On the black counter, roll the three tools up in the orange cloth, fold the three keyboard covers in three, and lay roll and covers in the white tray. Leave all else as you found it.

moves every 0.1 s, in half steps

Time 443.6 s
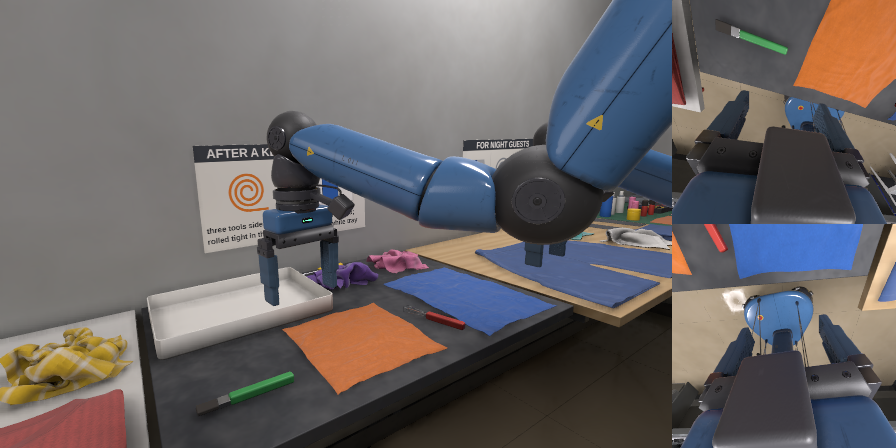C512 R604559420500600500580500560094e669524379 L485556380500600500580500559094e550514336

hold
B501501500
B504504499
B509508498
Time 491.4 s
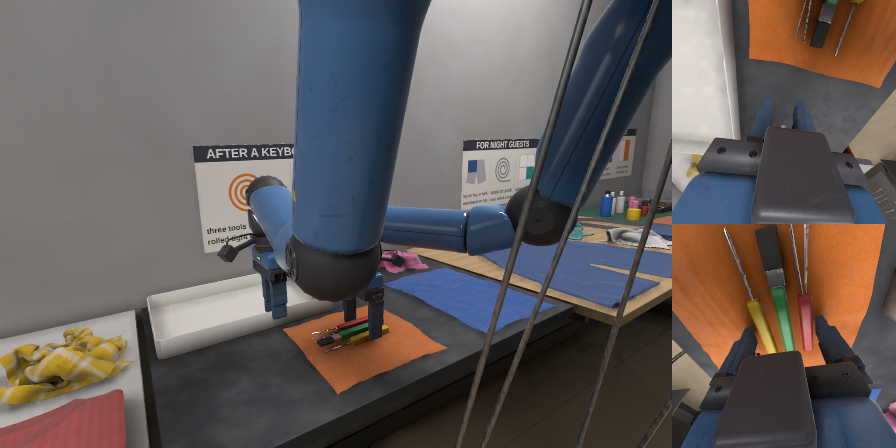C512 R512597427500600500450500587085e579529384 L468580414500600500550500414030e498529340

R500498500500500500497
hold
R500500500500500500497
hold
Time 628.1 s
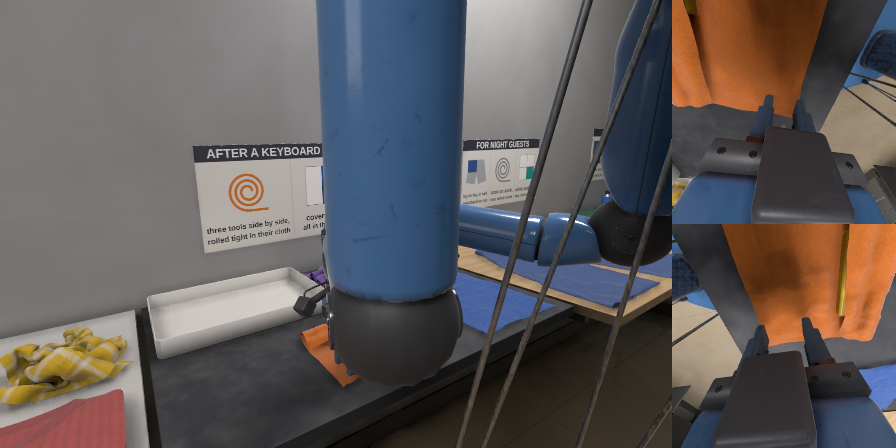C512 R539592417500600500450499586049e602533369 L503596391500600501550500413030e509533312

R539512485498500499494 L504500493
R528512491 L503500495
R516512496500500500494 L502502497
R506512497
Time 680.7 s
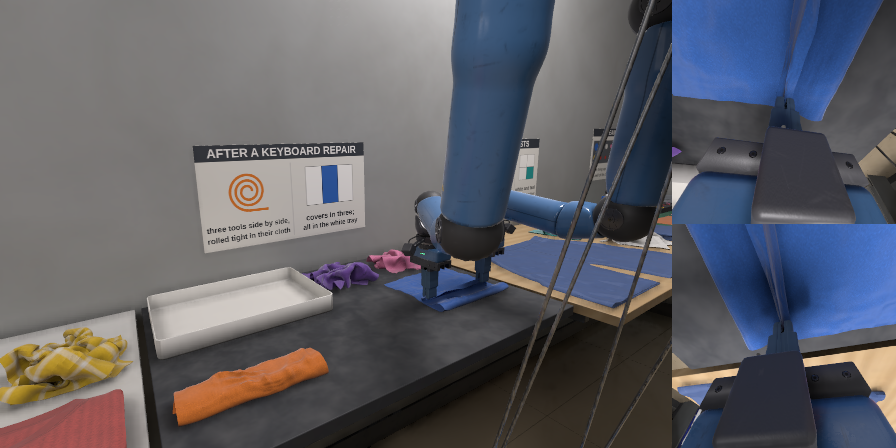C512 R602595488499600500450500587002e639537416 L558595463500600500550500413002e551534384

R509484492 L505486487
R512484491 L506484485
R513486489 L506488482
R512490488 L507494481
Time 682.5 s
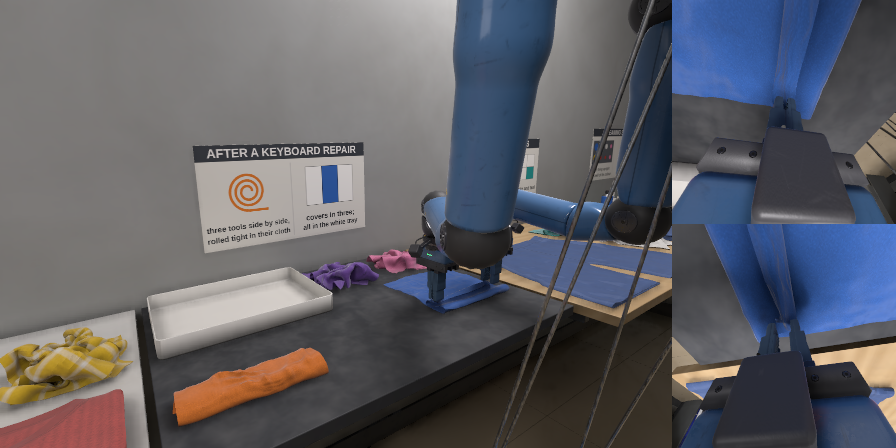C512 R606594484500600500450500587026e641538412 L561594458500600500550500413012e551535378

hold
hold
hold
hold
L499498502
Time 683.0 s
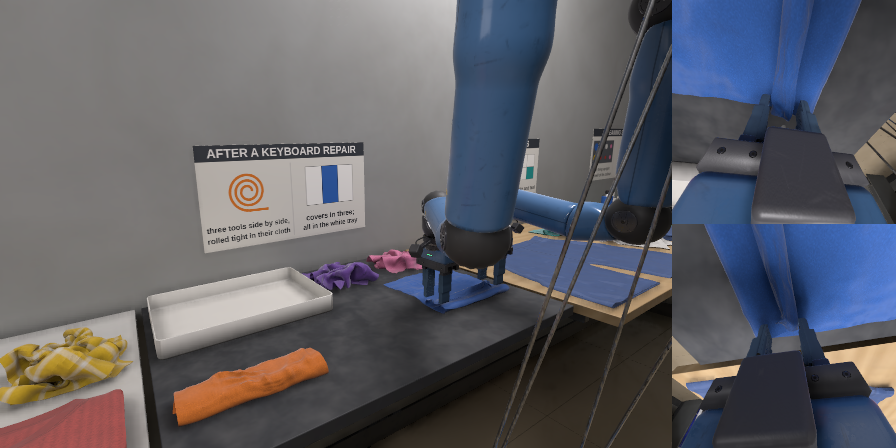C512 R606594484500600500450500587040e641538412 L561594458500600500550500413040e551535379

R499500502 L498498503
R498498503
R498498503 L499500502
R498498503 L498498503
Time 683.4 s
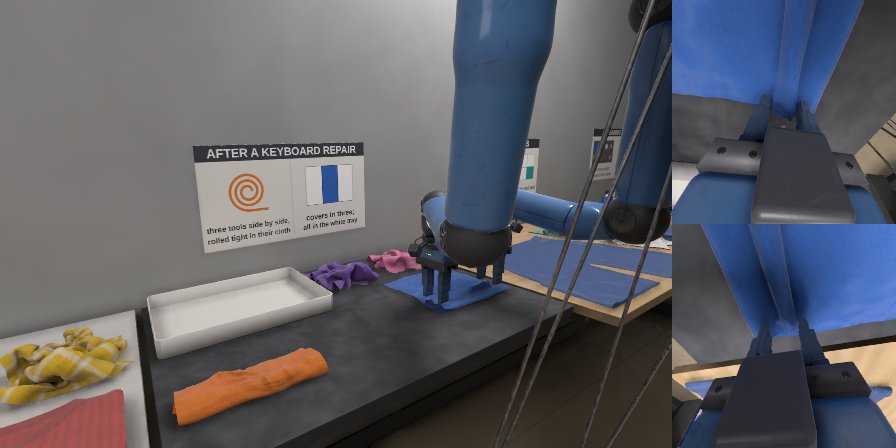C512 R606594485500600500450500587040e641538413 L560594458500600500550500413040e551535379

R498498503 L498496503
R498490503 L497490505
R497482505 L497482505
R496476507 L496476507
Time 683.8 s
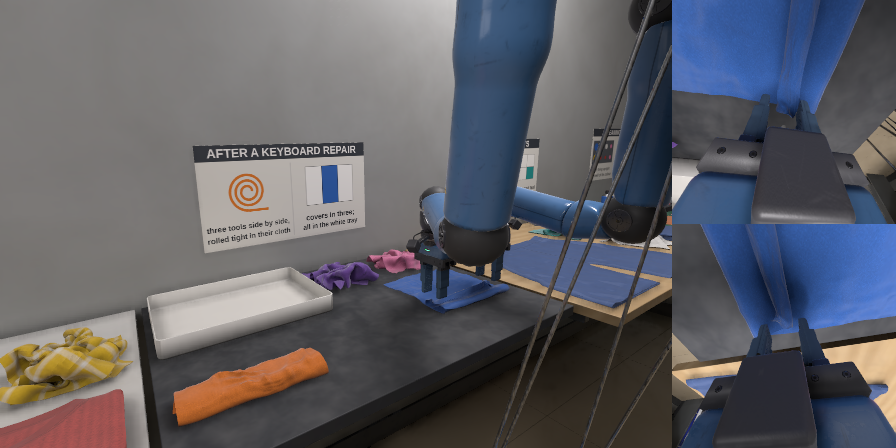C512 R605592486500600500450500587040e640538414 L560592459500600500550500413040e551535380

R496474507 L496476507
R497480505 L497478505
R498486503 L498486503
L499492502
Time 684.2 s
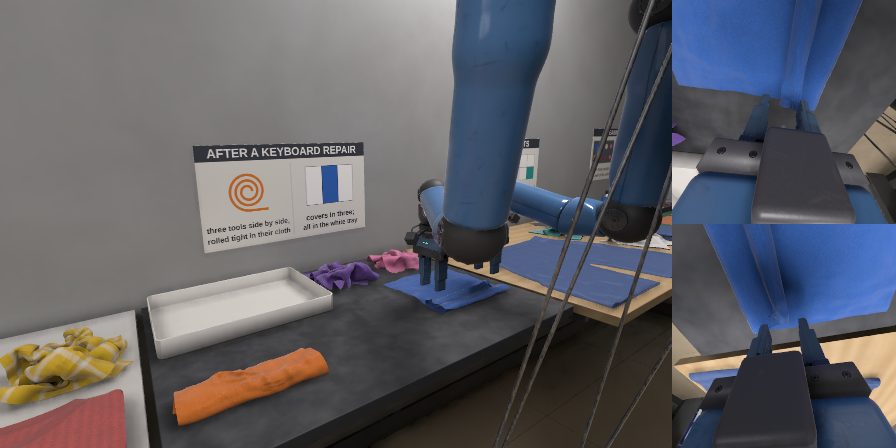C512 R604587487500600500450500587040e639538415 L559588461500600500550500413040e551534381

hold
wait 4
L503500499
hold
hold
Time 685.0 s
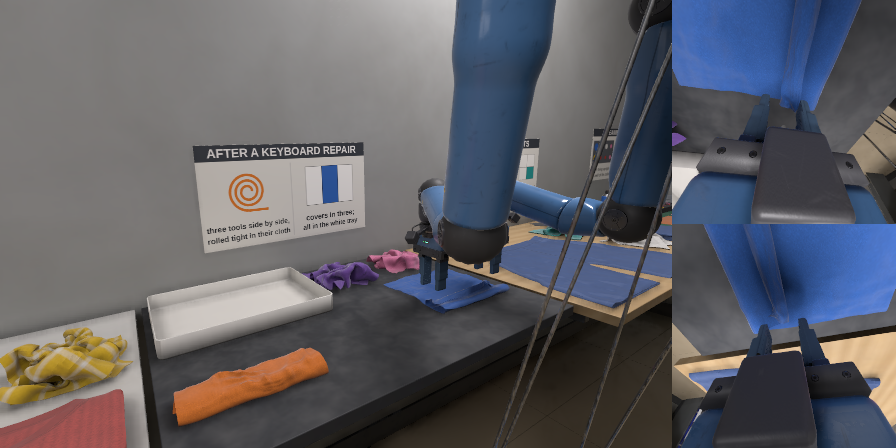C512 R604588487500600500450500587040e639538415 L559587461500600500550500413040e551534382

L500500500
hold
R498498499500500500530 L500500500500500500530
R497500498 L503502502
R494504494 L510504503
R492508491 L516508505
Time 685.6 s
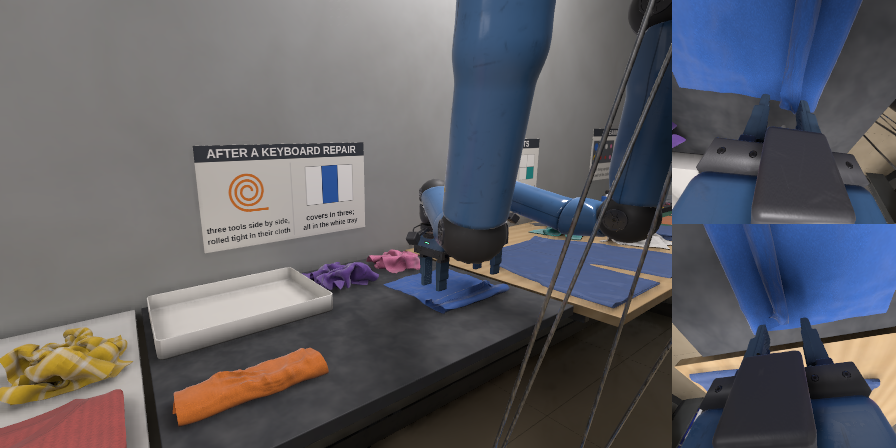C512 R604588486500600500450500587053e639538415 L560588461500600500550500413042e551534382

R488512488 L518512506
R486514487 L519512507
R488514488 L518514506
R492518493 L511518504
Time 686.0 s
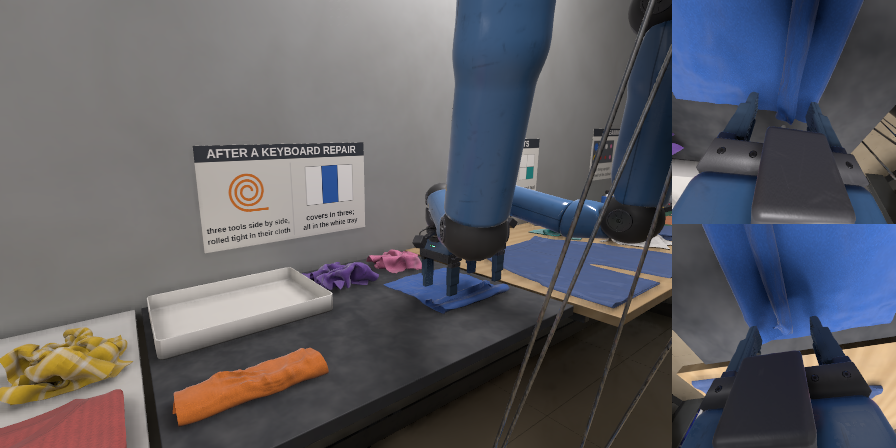C512 R601591484500600500450500587070e640538414 L564590462500600500550500413070e553533384

R497522498 L505522503
R495522504 L500522504
R494518510 L495518509
R490510517 L490512517
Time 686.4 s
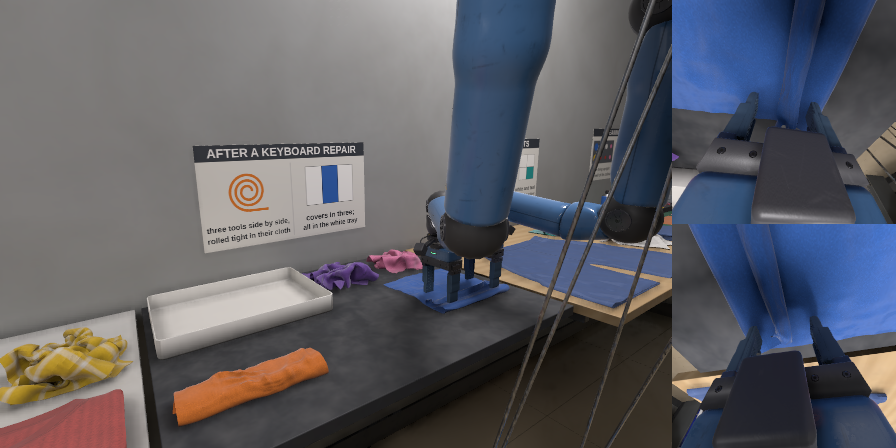C512 R600596484500600500450500587070e639538415 L565596464500600500550500413070e553533385

R487504522 L486506524
R485502526 L484502528
R483502529 L484500528
R483500529 L484500528
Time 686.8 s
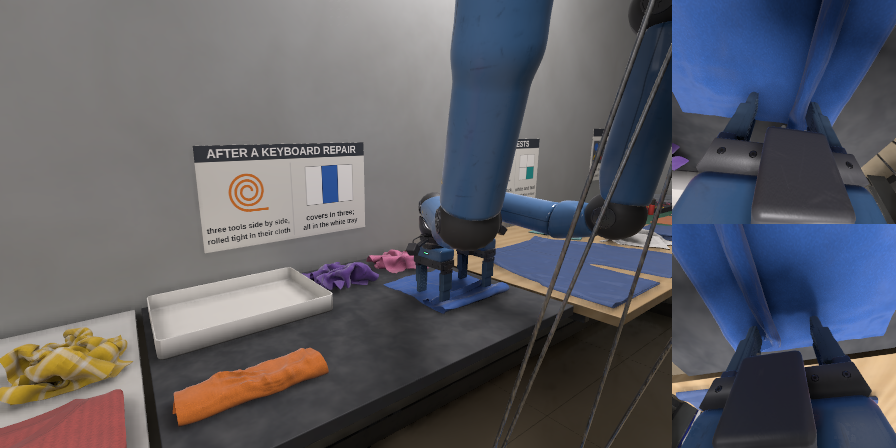C512 R597597490500600500450500587070e636537421 L561597470500600499550500413070e552531391

R484500528 L483500529
R483500529 L483498529
R483498529 L483498529
R483498529 L483500529
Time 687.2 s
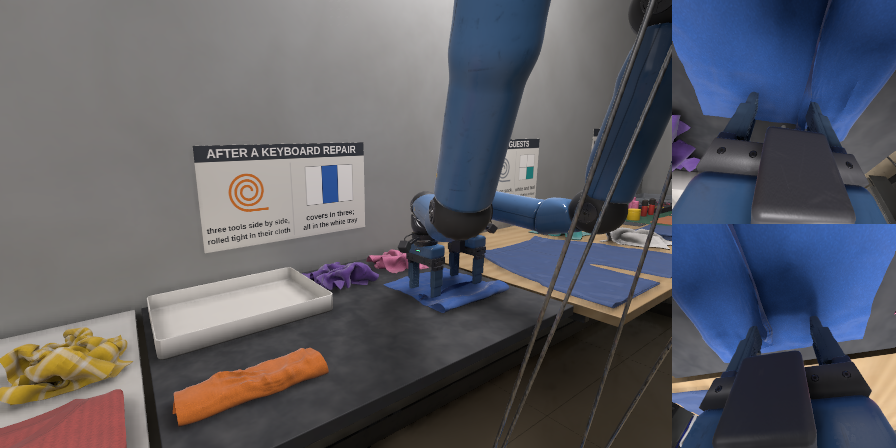C512 R593597497500600500450500587070e632536427 L557597476500600499550500413070e551528397

R483500529 L483500529
R483500529 L483500529
R484498528500500500494 L481498528502500501494
R487492530 L479492525
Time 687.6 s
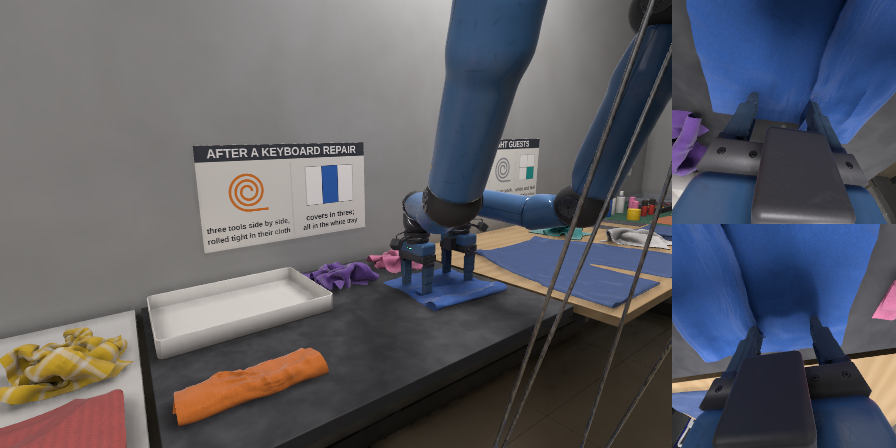C512 R589597503500600500450500587070e628533434 L553597483500600500550500413070e550524404

R491488532 L477488524
R494486534 L475484523
R496484535 L473486519500500500494
R497488533500500500494 L474488522
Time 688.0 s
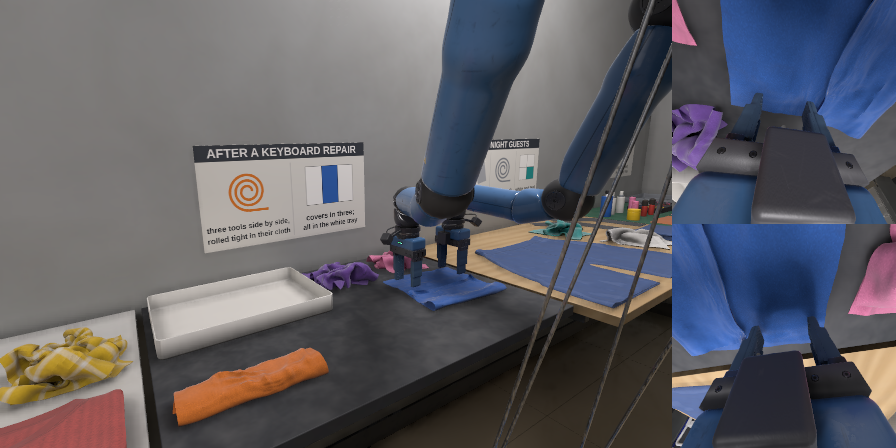C512 R587594511500600500450500587064e625531441 L548594488500600500550500413058e548521409

R495492532 L476494521500500500494
R494496531500500500494 L478496522
R496498528 L479498520500500500494
R497500521500500500494 L484498516
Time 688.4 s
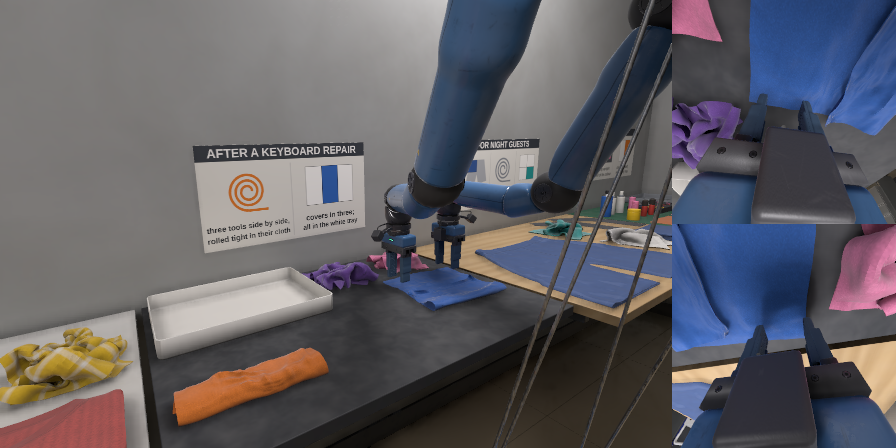C512 R586593517500600500450500587052e623528447 L543593492500600500550500413046e546517415

R496500514 L490498510500500500494
R499498506502500501494 L495500504
L499498502500500500494
R501500498500500500494
